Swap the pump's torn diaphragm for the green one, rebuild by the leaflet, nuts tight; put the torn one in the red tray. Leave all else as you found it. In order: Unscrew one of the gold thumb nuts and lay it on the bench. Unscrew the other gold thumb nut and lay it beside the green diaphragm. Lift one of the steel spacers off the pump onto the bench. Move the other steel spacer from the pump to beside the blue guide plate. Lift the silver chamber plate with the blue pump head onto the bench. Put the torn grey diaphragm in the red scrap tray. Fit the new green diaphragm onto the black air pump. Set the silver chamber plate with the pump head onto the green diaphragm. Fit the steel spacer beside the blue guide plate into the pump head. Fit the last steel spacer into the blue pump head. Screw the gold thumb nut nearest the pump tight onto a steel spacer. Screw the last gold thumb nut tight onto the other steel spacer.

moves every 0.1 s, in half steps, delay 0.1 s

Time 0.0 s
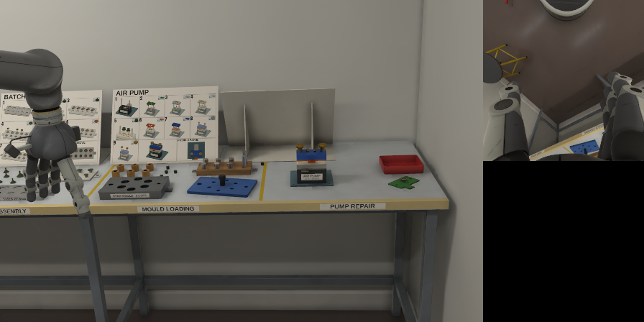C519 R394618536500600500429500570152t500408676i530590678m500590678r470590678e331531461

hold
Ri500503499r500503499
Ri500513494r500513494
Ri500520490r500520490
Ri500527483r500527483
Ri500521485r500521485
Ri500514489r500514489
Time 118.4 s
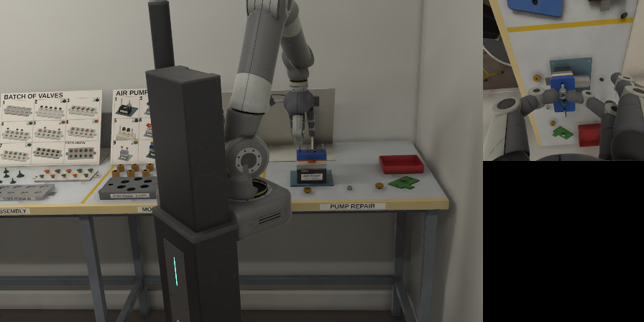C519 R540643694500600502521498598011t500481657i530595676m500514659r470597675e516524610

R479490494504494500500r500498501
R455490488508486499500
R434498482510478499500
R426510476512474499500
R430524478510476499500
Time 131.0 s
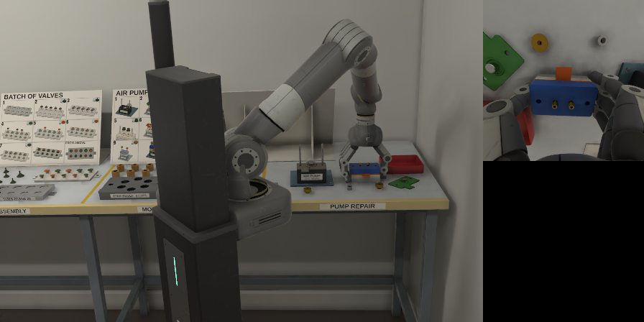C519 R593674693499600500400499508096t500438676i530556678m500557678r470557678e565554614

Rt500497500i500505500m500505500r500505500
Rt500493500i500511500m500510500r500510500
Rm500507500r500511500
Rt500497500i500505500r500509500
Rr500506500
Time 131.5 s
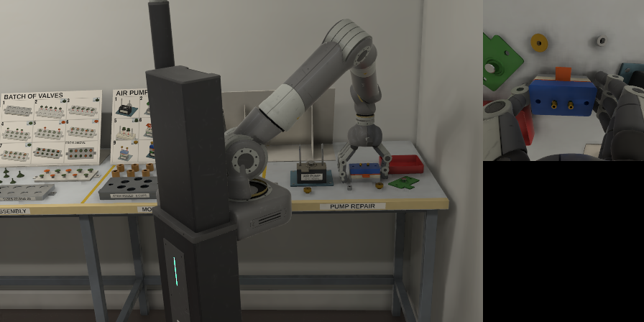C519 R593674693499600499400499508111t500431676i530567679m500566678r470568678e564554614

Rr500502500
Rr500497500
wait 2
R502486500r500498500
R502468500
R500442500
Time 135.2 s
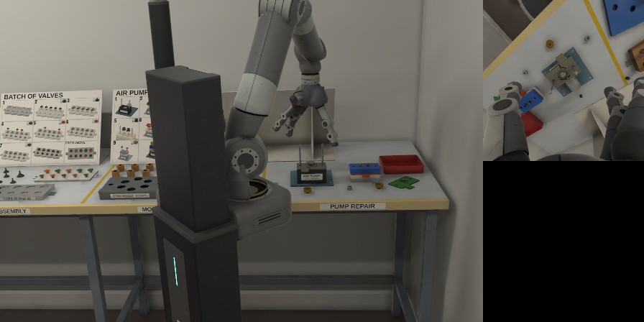C519 R549638693499600499429500570152t500409676i530625657m500589678r470621660e523526609

R500510498t500512500m500489500
R500514500t500510499m500490499
R500514502t500507499m500490499
R500512500t500507500m500489500
R500512500t500506500m500488500
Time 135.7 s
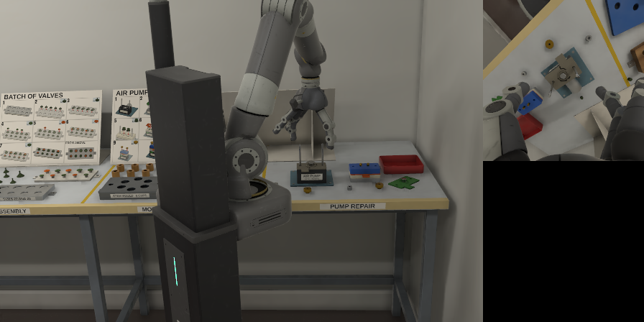C519 R549642693499600499429500570123t500424676i530625657m500570678r470622659e525527610

R500514500t500507500m500488500
R500514500t500507500m500488500
R500512498t500508500m500488500
R500512498t500508500m500488500
R500514500t500509500m500488496
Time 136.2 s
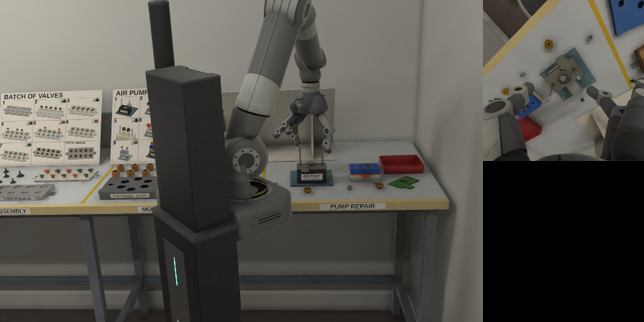C519 R549645693499600499429500570094t500434676i530625657m500552678r470622659e527528611

R500514500t500509500m500488490
R500514500t500510500m500487483
R500512500t500510500m500489487
R500512500t500509499m500490492
R500512500t500511493m500490498
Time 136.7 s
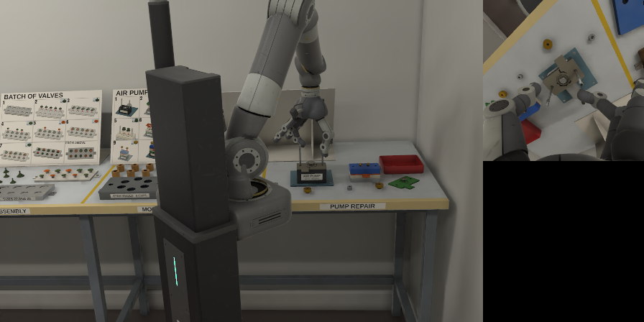C519 R549649693499600499429500570061t500448676i530625657m500532661r470622659e529529612

R500514500t500512488m500494499
R500514500t500512484m500495500
R500514500t500512487m500497500
R500514498t500509493
R500512498t500507498
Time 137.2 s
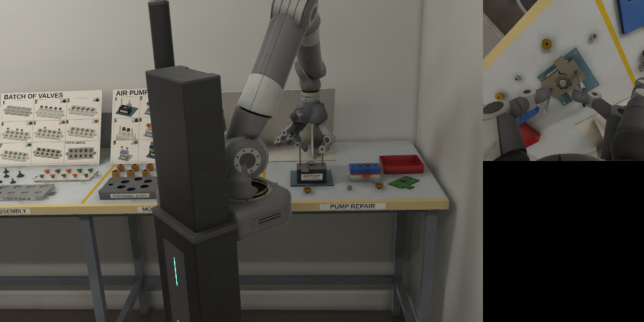C519 R549653693499600499429500570034t500467658i530625657m500524660r470622659e532530613

R500512500t500505500
R500512500t500505501
R500514500t500504500i500499501m500498499r500502498
R500514500t500506498i500496503m500494497r500499500
R500514500t500501499i500499500m500498499r500502498
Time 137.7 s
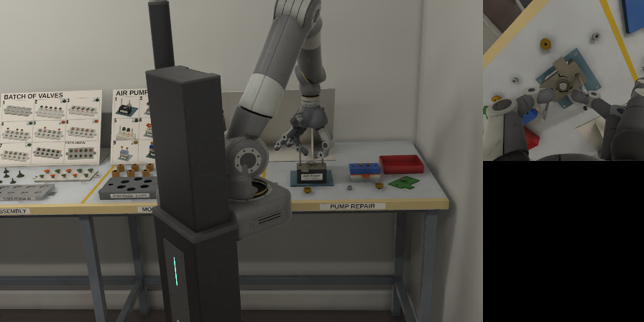C519 R549657693499600499429500570024t500474657i530624658m500521659r470621661e534531614

R500514500t500501500i500501499m500502501r500505496
R500516500r500505496
R500518500t500500501r500504496
R500520500
R500518498r500502498
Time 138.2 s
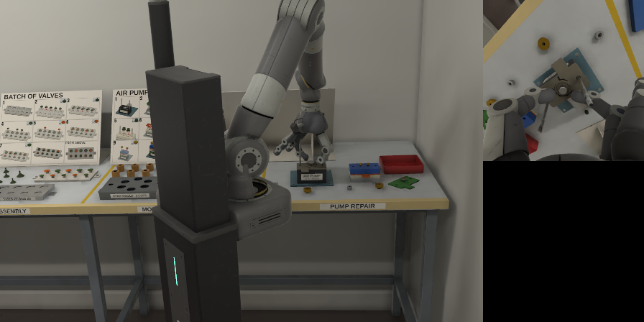C519 R549662693499600499429500570025t500475658i530625657m500523660r470622660e536533616

R500516500r500503497
R498510500
Rr500504496
hold
Rt500504500m500496500r500504497
Rt500505500m500495500
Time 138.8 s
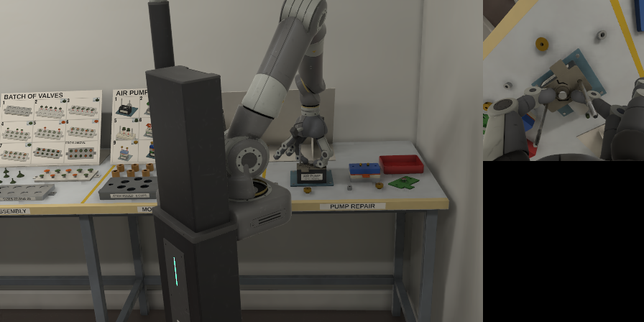C519 R549664693499600499429500570025t500475658i530625657m500523660r470621660e537534617

Rm500495500
Rt500504500m500495500
Rt500503500m500495500
Rt500498500m500495500
Rt500500499m500498499
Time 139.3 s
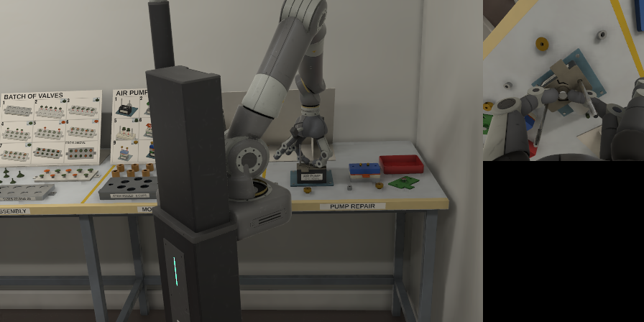C519 R549664693499600499429500570013t500479658i530625657m500515660r470625657e537534617

Rt500504497i500495504m500494496r500495504
Rt500508496i500493506m500489494r500493506
Rt500509496i500493506m500488493r500493506
Rt500509496i500492506m500487494r500492506
Ri500492506r500492506
Ri500492506r500492506
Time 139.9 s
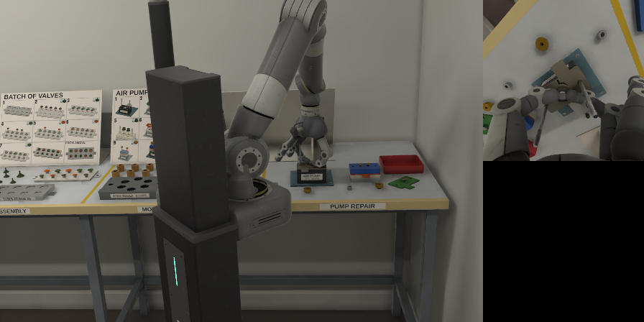C519 R549664693499600499429500570010t500481657i530615665m500514659r470615665e537534617

Ri500492505m500487493r500492505
Ri500492505r500492505
R500498500i500492505r500493504
R502486500i500492504r500493504
R502470500
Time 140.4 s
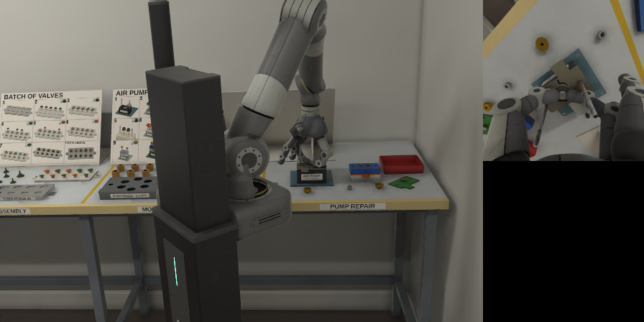C519 R549664693499600499429500570010t500481657i530603673m500514659r470604672e537533617

R500460500
R500456500i500496502r500497501
R500454500500500500500
R500454500r500498501
R500454500r500497501e480490484
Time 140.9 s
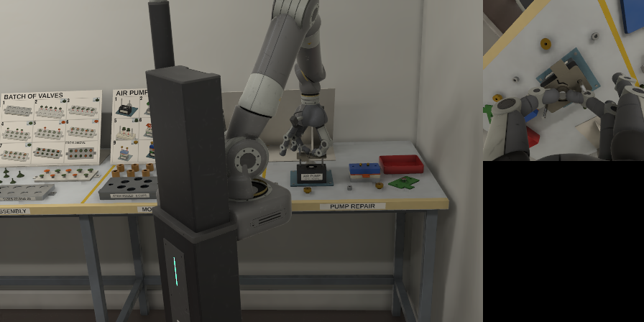C519 R549652693500600500428500570010t500481657i530596676m500514659r470598675e529529612

R500452500
R504444500
R508440503
R527460508
R549488514500502502500
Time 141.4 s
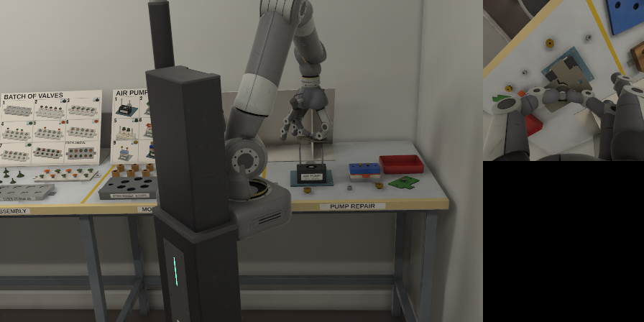C519 R550638694500600500428500570010t500481657i530595676m500514659r470595676e524527609

R572514520
R587528524502502502500
R591534526
R592534524502502502500
R592534524
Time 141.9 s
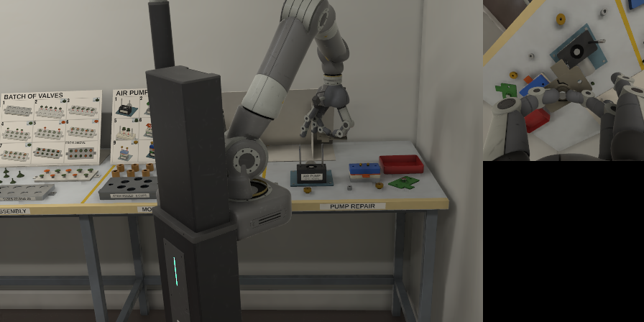C519 R572643700497600501430498571010t500481657i530595676m500514659r470595676e543537615

R592534524502502500500
R593534526504502500500
R593532526
R593534526504502500500e556560525
R591534526
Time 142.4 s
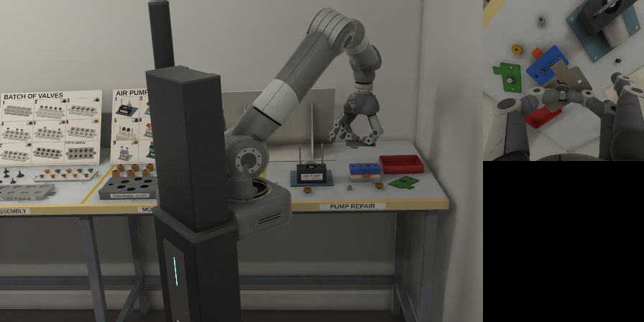C519 R597652707496600502431495572010t500481657i530595676m500514659r470595676e560552623

R592534524502502500500
R591532526502502500500
R589532526504502500500
R582530523
R562522517
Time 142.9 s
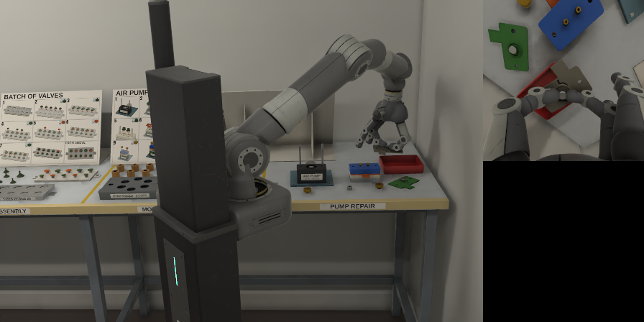C519 R622661714494600504432493573010t500481657i530595676m500514659r470595676e571572634

R537514513502500500500
R519504506
R506500501
hold
hold
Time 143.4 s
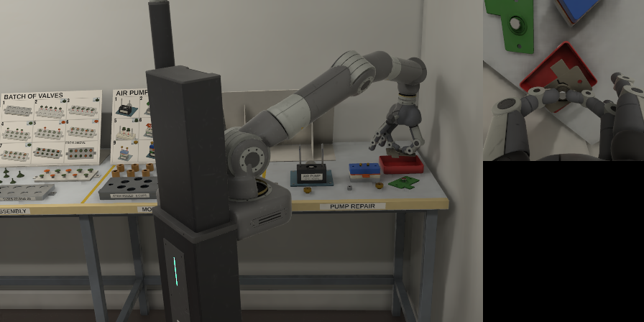C519 R629664716494600505432492573010t500481657i530595676m500514659r470595676e572578637

R502504500500492498500
R504510502500486498500
R502526502500488500500
R500542502500492500500
R500544500
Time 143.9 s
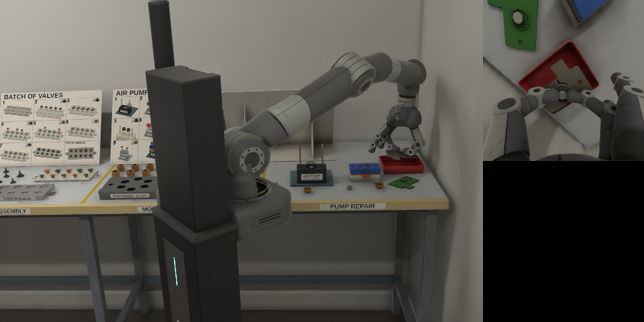C519 R630668716494600505427492568010t500481657i530595676m500514659r470595676e573581638

R500534500
R500522498502500500500
R500516498t500506497m500490494
R500508500t500502499m500496498
Rt500499500m500501500
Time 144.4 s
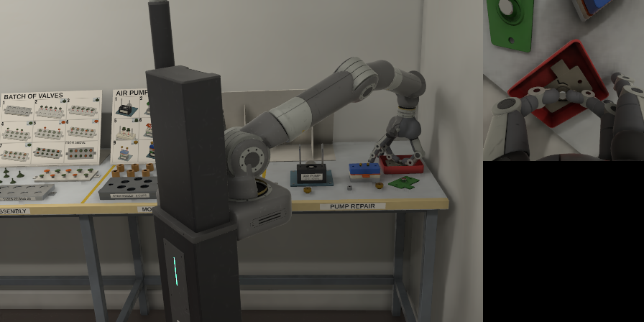C519 R630676716494600505426492567010t500481657i530595676m500514659r470595676e574583638

R500500500t500498500m500502500
Rt500497500m500503500
Rt500496500m500503500
Rt500494500i500514492m500507500r500514492
Rt500497500i500522487r500520489
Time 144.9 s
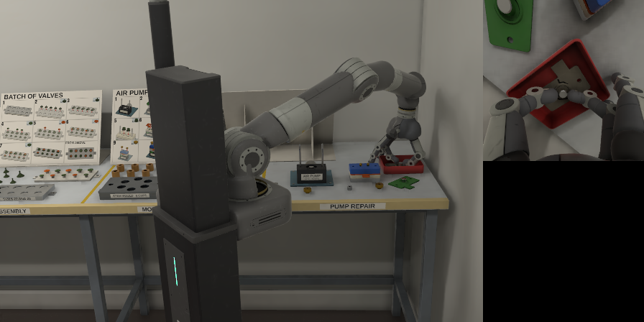C519 R630676716494600505426492567018t500477658i530595676m500518660r470595676e574583638

Ri500523486m500504500r500520488
Ri500515489r500516489
Ri500508493r500511492
Ri500505496r500507494
Ri500505496r500503497
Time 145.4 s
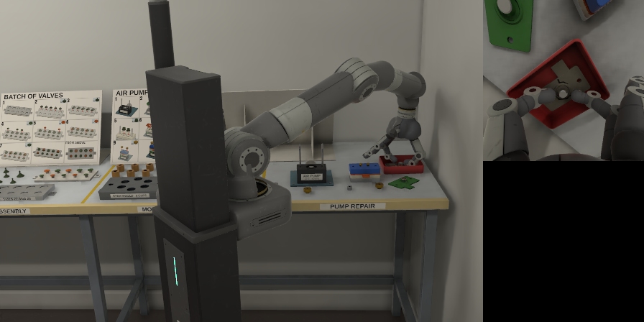C519 R630676716494600505426492567026t500474657i530619662m500523660r470623659e574583638

Ri500505496r500502498
Rr500505496
R500496500
R500484500i500501499r500503497
R498466500
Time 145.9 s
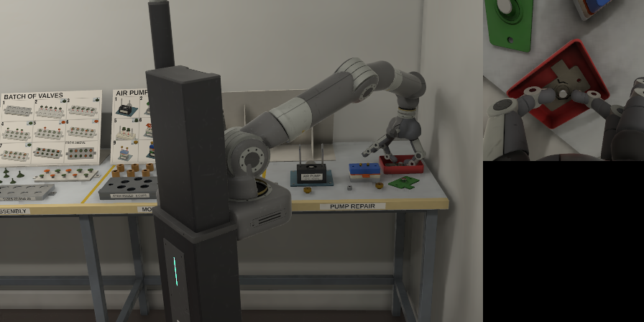C519 R630675716494600505426492567026t500474658i530624658m500523660r470625657e574582637

R496444498500504500500e493478495
R494428497500512500500e491468491
R483434493498530500500
R471452489498550500500
R458476484498568500500e459426488
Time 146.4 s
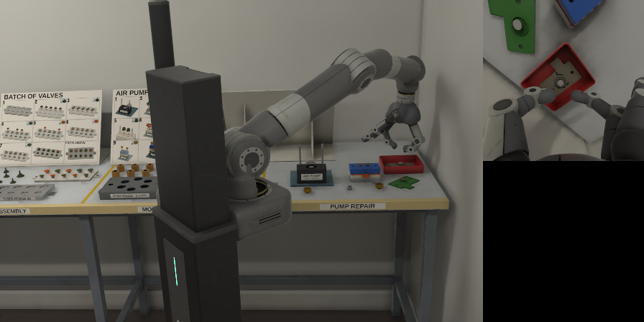C519 R627660715495600506438493578026t500474658i530625657m500523660r470625657e570571634

R452490478498580500500e434414508
R450496478498586500500e423420519
R452496478498586498500
R456498476498586500500
R460498475498588500500
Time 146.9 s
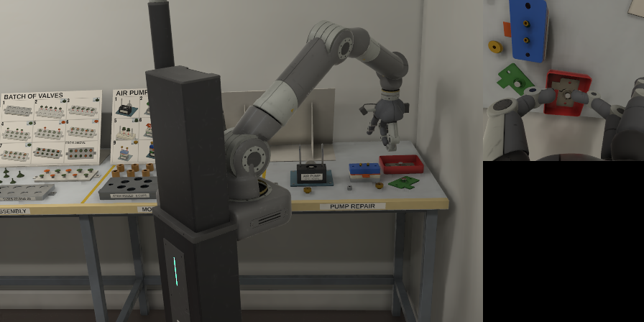C519 R614657710501600506511494599026t500474658i530625657m500523660r470625656e553552635

R464500475496590502500
R470500475496592502500
R483500471498594502500
R493498470498594502500
R501498468498592502500
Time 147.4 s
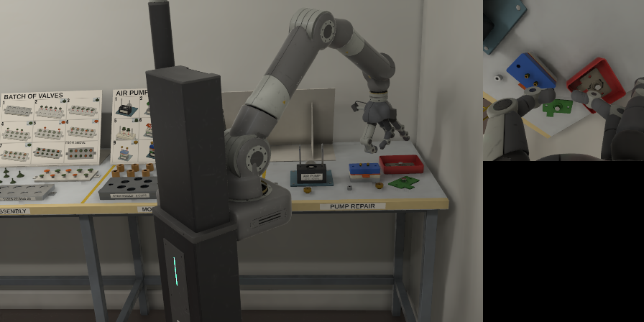C519 R607657702503600502584496553026t500474658i530625657m500523660r470625656e543545636

R509502467498592502500
R521500466498594502500
R531500463498594502500
R537500463500594500500
R541500460500592500500
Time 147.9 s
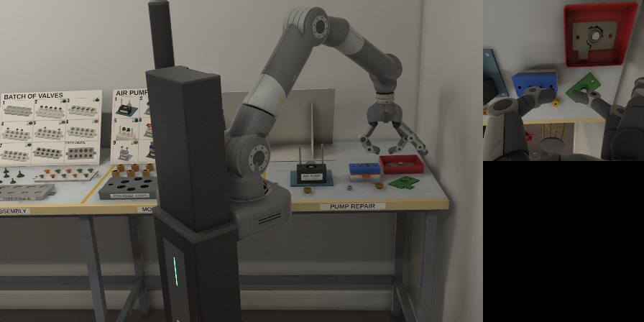C519 R612657692501600499594498466026t500474658i530625657m500523660r470625656e541545639

R541502460500592502500
R543504462502590502500
R537516469502576500500
R526534476500556498500
R515542487500532498500
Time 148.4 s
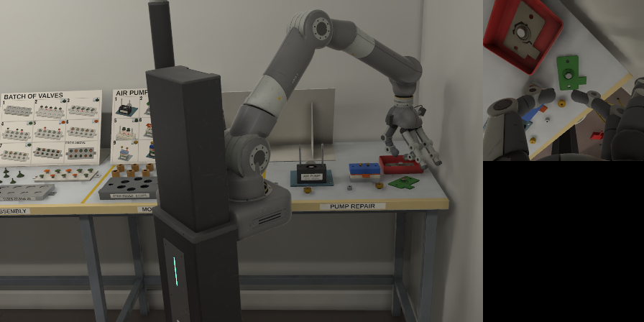C519 R623660683499600500541500409026t500474658i530625657m500523660r470625656e544549642

R505538493500514500500
R502524498
hold
R500502500
hold
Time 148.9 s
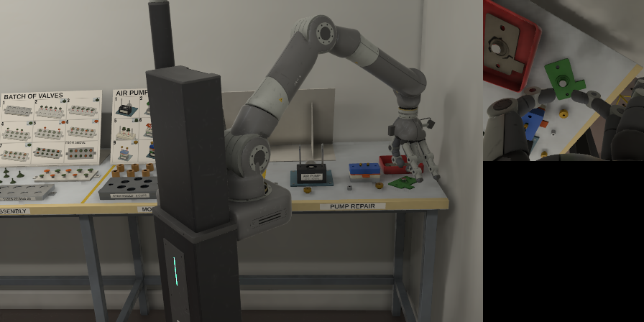C519 R624667681499600499531500405026t500474658i530625657m500523660r470625656e546551643

hold
R500510500
R498524500
R498536500
R500540500
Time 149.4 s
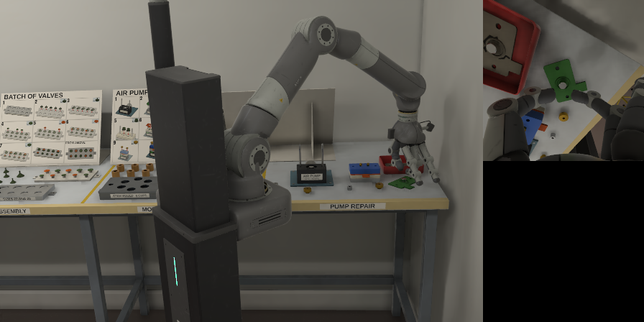C519 R624672681499600500531500405026t500474658i530625657m500523660r470625656e547553644

R500536498
R500526500
R500512500
R500504500
hold
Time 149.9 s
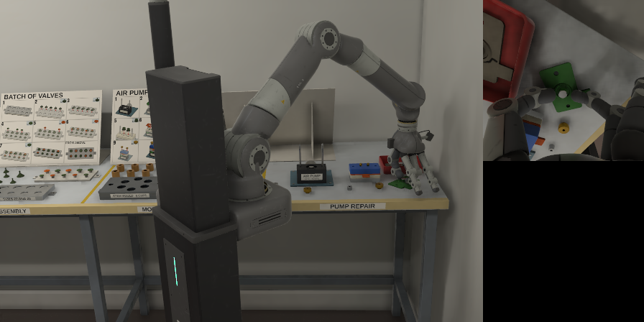C519 R624678681499600500531500405026t500474658i530625657m500523660r470625656e549555645

Rt500501500m500499500
Rt500505500m500495500
hold
Rm500495500
Rt500503500m500495500
Rt500503500m500495500
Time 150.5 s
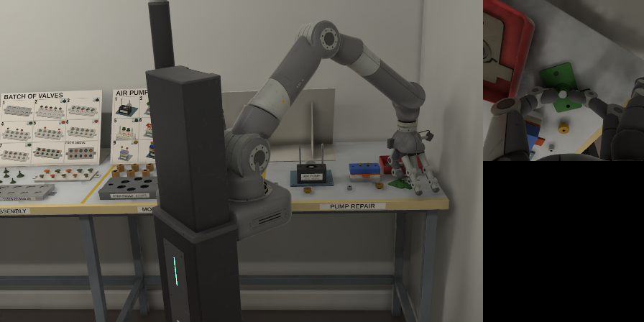C519 R624678681499600500531500405015t500479658i530625657m500517660r470625656e549555645

Rt500498500m500495500
Rt500500499m500498498r500499501
Rt500504498i500496504m500493496r500494505
Rt500508496i500493506m500489493r500493506
Rt500509496i500493506m500488494r500492506
Rt500509496i500492506m500487494r500492506
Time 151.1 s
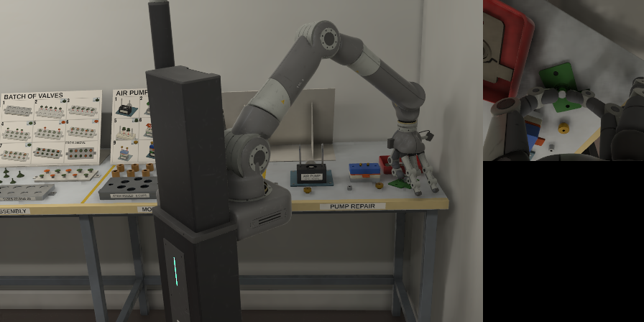C519 R624678681499600500531500405010t500480657i530620661m500514659r470620661e549555645

Ri500492506r500492506
Ri500492506r500492505
Ri500492505m500487493r500492505
Ri500492505r500492505
R498492502i500493504r500492505
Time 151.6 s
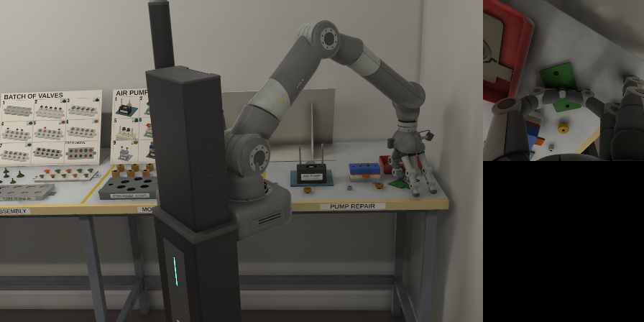C519 R624677681500600499531499405010t500481657i530610668m500514660r470609668e549555646

R498476502i500492505r500492505
R496452500i500492504r500492505
R490430501500504500500i500494503r500493504
R480420504500506500500
R470422507500508500500i500495502r500498501
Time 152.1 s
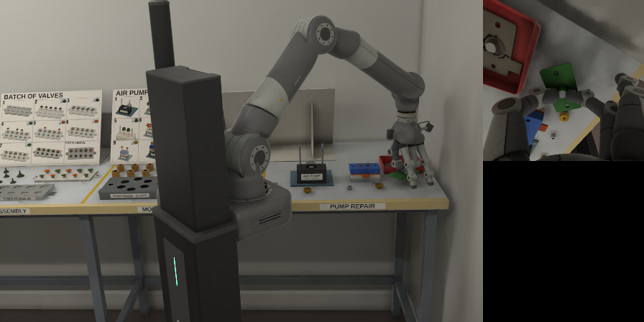C519 R622666682500600499529500404010t500481657i530600674m500514660r470598675e543549643

R458430506500512500500
R444442507500516502500
R433450510498520502500
R423460513498522500500
R413468514498524500500
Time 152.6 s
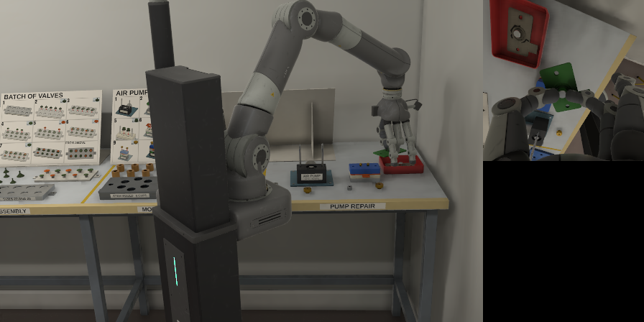C519 R608649684500600500515500401010t500481657i530595676m500514660r470597676e528537638

R403474515498528502500
R399478515500528502500
R399480515500528500500
R399480515498530500500
R399480517498530502500
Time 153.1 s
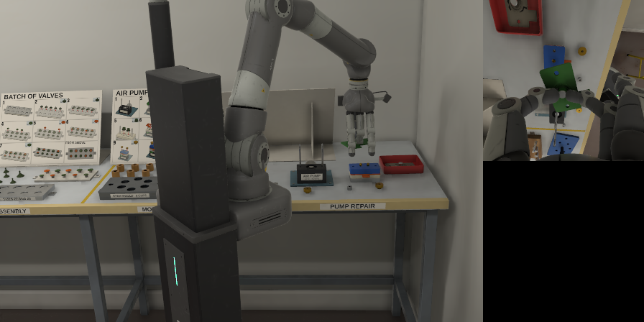C519 R581642688501600500488500401010t500481657i530595676m500514660r470597676e511528629

R399480517498528502500
R399478515498528502500
R409486514500526502500
R423500513500522500500
R449516509498514500500
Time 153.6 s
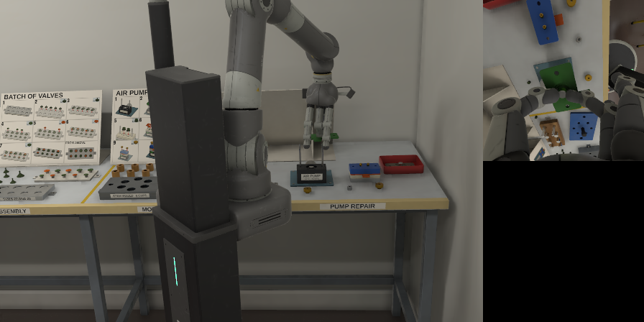C519 R554638692500600500462500407010t500481657i530595676m500514660r470597676e502524620

R476526504498506502500
R494522501
hold
hold
hold
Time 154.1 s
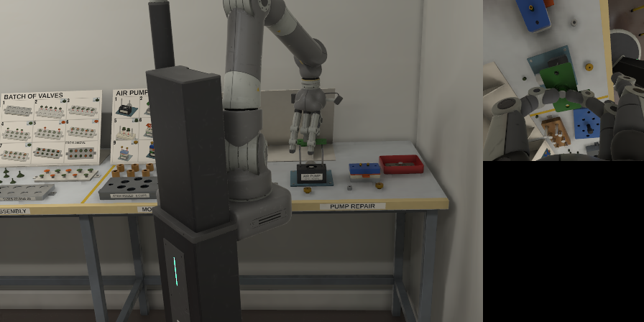C519 R549642692500600499458499409010t500481657i530595676m500514660r470597676e502525621

hold
R500502502502498500500
R498506502502496500500
R498510502500496500500
R500510500
R500510500
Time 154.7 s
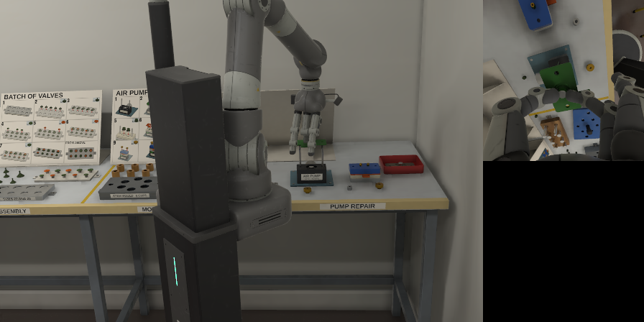C519 R549644693500600499460499408010t500481657i530595676m500514660r470597676e502525622

R500510500
R500510500
R500510500
R500510500
R502510500
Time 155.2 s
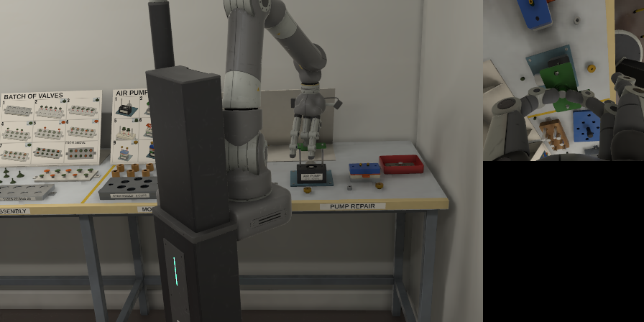C519 R549646693500600500460499408010t500481657i530595676m500514660r470597676e502525624

R502510500
R500510498
hold
R500502500
hold
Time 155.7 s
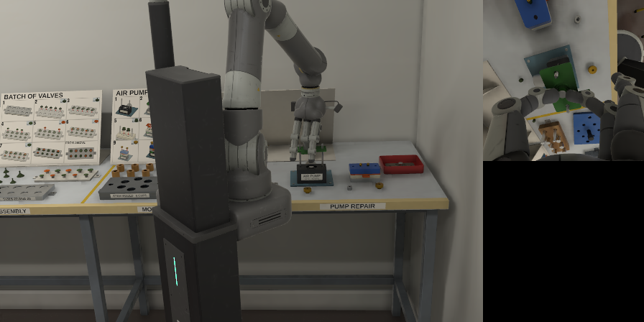C519 R549649693500600500460499408010t500481657i530595676m500514660r470597676e502526625

R500500500
hold
R500506500
R500518500
R500528498
R500532498
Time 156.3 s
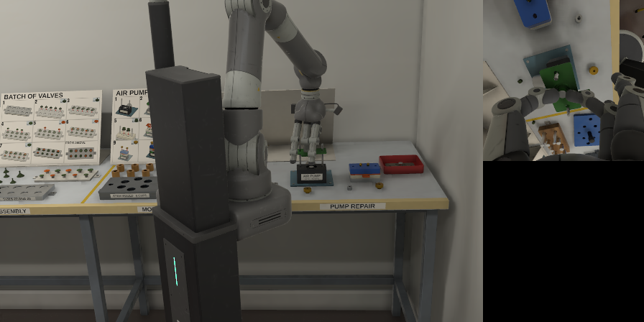C519 R549652693500600499460499408010t500481657i530595676m500514660r470597676e503526627

R500532500
R500532500
R500532500
R500528500
R498520500
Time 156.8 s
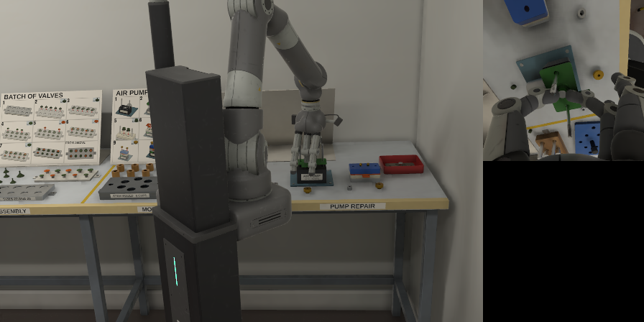C519 R549661693500600499460499408010t500481657i530595676m500514660r470597676e504529632

R498514500m500488494r500499500
R500508500t500504498m500494497
Rt500499500m500499500r500501500
Rt500498500m500501500r500501500
R500500498t500497500m500502500
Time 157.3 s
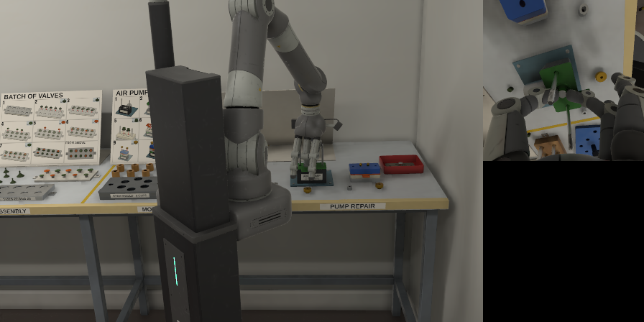C519 R549663693500600500460499408012t500479658i530595676m500515660r470597676e505529634

Rt500496499m500504499
R500500500t500493500i500510495m500508499r500509495
Rt500495500i500517491m500507500r500515491
Rt500498501i500517490r500516490
Ri500516489r500514490
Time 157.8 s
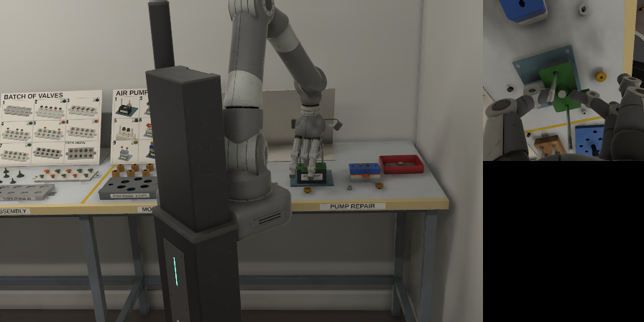C519 R549664693500600500460499408026t500473658i530610668m500523660r470610668e505529633

Rt500501500i500513490r500513490
Rt500501500i500510492r500510492
hold
Rr500503497
hold
Ri500501499
